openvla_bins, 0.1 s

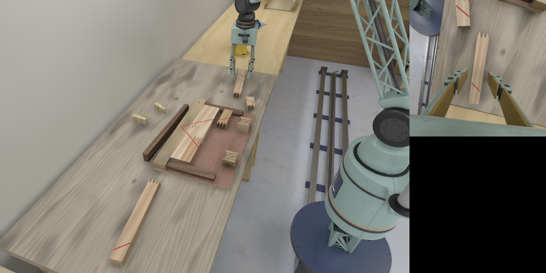R 188 -332 1457, 0 75 66, -98 -14 16, 65. Base. Camera 786, 0 -75 -66

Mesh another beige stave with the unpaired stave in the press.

128 130 130 128 128 128 94 128 128 128
